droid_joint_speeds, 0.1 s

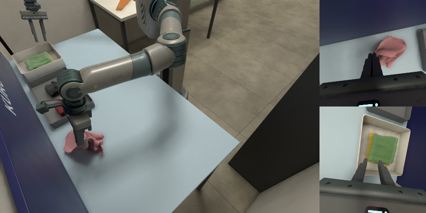R joints 91 37 -83 80 93 -77 -62, 756 -191 137, 21 28 -94, 93 22 28, 37. L joints 115 65 -116 68 96 -75 11, 672 667 162, 26 7 -96, 19 -98 -2, 2. Torso joints 614. Base. Camera 546 1077 765, -28 -55 -79, -89 45 0

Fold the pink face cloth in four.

[0.02, 0.02, -0.01, 0.13, -0.04, 0.01, 0.20, 0.71, 0.08, 0.03, 0.01, 0.07, -0.02, -0.08, 0.03, 0.98, 0.000, 0.000, 0.000, 0.00]
